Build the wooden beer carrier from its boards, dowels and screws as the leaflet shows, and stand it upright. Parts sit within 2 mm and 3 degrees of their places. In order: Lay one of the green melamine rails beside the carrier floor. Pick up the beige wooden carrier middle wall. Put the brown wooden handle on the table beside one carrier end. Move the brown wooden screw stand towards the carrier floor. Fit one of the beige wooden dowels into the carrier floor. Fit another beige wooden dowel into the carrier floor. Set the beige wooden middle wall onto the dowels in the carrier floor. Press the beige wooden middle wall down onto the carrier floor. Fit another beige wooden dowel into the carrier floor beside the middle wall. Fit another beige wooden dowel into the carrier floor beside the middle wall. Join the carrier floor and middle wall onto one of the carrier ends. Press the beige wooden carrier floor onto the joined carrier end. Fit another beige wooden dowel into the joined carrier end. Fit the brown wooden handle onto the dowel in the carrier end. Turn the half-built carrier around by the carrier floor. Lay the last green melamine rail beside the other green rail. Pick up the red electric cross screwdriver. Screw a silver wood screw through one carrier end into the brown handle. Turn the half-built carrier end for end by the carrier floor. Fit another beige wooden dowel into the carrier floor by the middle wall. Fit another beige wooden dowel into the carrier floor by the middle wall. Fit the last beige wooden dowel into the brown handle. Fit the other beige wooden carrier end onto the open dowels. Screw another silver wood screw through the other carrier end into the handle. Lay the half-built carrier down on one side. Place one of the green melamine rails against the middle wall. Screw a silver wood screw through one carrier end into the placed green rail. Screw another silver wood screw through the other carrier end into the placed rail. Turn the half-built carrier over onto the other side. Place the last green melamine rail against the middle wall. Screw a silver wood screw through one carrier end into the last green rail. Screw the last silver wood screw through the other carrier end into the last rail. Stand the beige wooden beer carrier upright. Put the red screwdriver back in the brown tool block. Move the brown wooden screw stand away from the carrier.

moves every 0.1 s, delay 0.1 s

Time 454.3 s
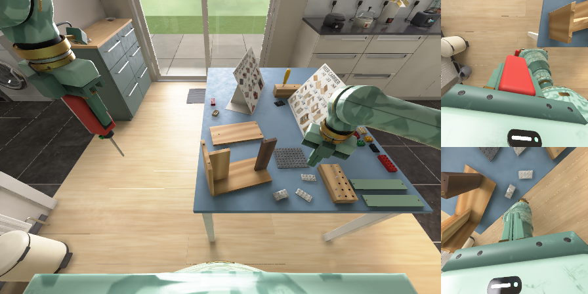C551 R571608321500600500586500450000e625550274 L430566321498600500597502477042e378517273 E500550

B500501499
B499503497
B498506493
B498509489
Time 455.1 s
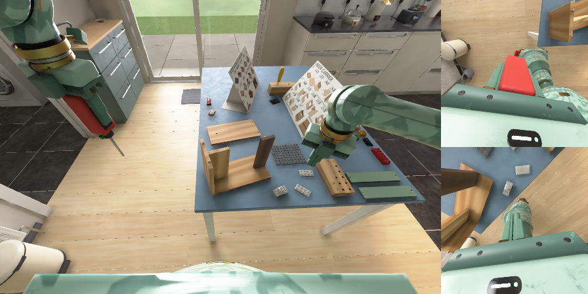C551 R571608321500600500587499450000e625550274 L430566321498600500597502477042e378517272 E500550

B494525470
B493528466
B493531463
B492533461
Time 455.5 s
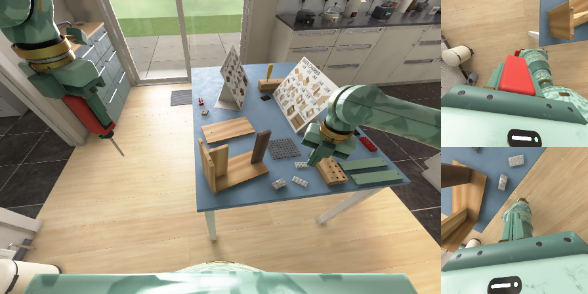C551 R571608321500600500586499450000e625550274 L430566321498600500597502477042e378517273 E500550

B492536457
B491539454
B491541451
B490543449
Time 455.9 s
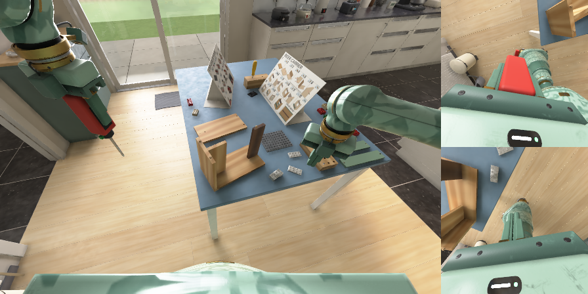C551 R571608321500600500586499450000e626550277 L430566321498600500597502477042e379517271 E500550

B490545446
B490547444
B490548442
B489550441
